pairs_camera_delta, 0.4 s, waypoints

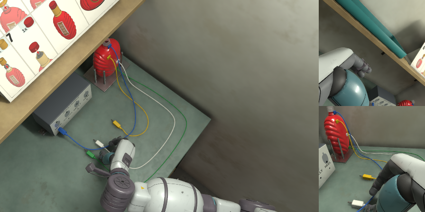R -173 146 1258, -53 -3 85, 63 -68 37, 12, tips 21 35 153, 23 81 155, 9 54 93. L -329 325 824, 41 -66 63, 90 40 -17, 119, tips 21 13 152, 30 -130 154, 6 -130 154. Camera 2073, 12 -39 -91

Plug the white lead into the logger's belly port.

R: position x=-21 y=-18 z=+4 rotation rx=+0.0 ry=+0.1 rz=+0.0 grip=+1 thumb thumb_x=+0 thumb_y=+0 thumb_z=+0 index index_x=+0 index_y=+0 index_z=+0 middle middle_x=+0 middle_y=+0 middle_z=+0 | L: position x=+0 y=+0 z=+0 thumb thumb_x=+0 thumb_y=+0 thumb_z=+0
